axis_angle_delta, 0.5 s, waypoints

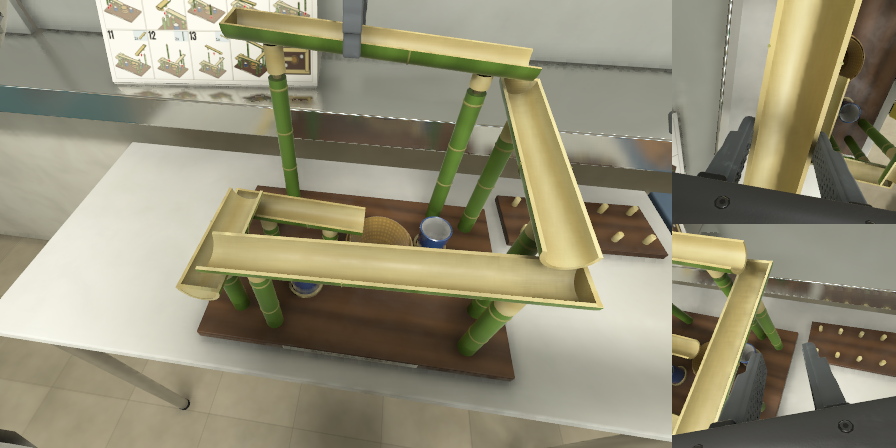R 415 -283 343, 66 30 -69, 42 -91 0, 34. L 551 46 338, 0 0 -100, -100 1 0, 51. Base. Head 8 52. Camera 115 10 512, 62 8 -78, 14 -99 0

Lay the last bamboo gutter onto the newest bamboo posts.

right position: 0.0 0.0 0.0
left position: 0.0 0.0 -1.1; rotation: -0.55 0.28 0.78 0.1; gripper: 4.1
head: -0.1 -0.1
